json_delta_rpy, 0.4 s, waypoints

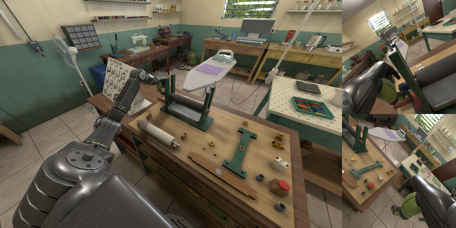R 350 -326 351, 0 0 -100, 97 25 0, 25, tips 15 19 124, 15 75 125, 6 43 74, -10 40 66, -21 39 60. L 606 464 135, 30 -18 -94, -95 -3 -30, 21, tips 15 -22 124, 15 -72 125, 7 -44 74, -10 -40 66, -21 -39 60. Base. Head 36 42. Camera 90 49 527, 60 43 -67, 58 -81 0

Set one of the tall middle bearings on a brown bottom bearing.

{"right": {"position": {"x": 0.1, "y": -0.2, "z": 0.0}, "grip": 0.27, "thumb": {"thumb_x": 0.1, "thumb_y": -0.2, "thumb_z": 0.0}, "index": {"index_x": -0.8, "index_y": 0.2, "index_z": 0.0}, "middle": {"middle_x": 0.0, "middle_y": 0.0, "middle_z": 0.1}, "ring": {"ring_x": 0.0, "ring_y": 0.0, "ring_z": -0.4}, "little": {"little_x": 0.6, "little_y": 0.2, "little_z": -0.6}}, "left": {"position": {"x": 0.2, "y": 3.5, "z": 32.1}, "rotation": {"roll": 0.2, "pitch": 3.2, "yaw": -0.1}, "thumb": {"thumb_x": 0.1, "thumb_y": 0.3, "thumb_z": 0.0}, "index": {"index_x": 0.1, "index_y": 0.3, "index_z": 0.0}, "middle": {"middle_x": 0.0, "middle_y": 0.1, "middle_z": -0.7}, "little": {"little_x": 0.2, "little_y": 0.1, "little_z": 0.1}}}
